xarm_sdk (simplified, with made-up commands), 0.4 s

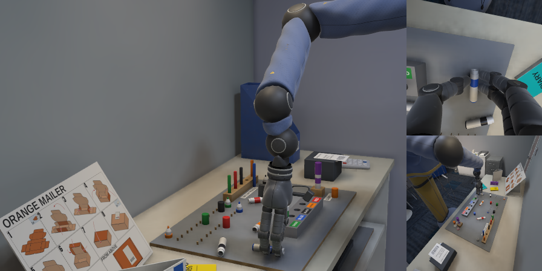R 644 -69 32, 6 4 -100, 22 98 5, 15, tips 0 -19 174, 15 18 177, -15 19 177. Base. Camera 586 1161 603, 18 -96 -23, -98 -18 -3
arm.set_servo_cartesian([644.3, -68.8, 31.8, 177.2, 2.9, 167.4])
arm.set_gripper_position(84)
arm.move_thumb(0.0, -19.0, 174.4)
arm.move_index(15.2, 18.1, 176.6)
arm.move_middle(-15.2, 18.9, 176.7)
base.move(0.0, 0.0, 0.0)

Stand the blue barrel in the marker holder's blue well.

arm.set_servo_cartesian([645.2, -68.5, 31.5, 176.9, 2.9, 167.2])
arm.set_gripper_position(0)
arm.move_thumb(0.0, -15.5, 174.0)
arm.move_index(15.2, 15.7, 176.6)
arm.move_middle(-15.2, 16.1, 176.3)
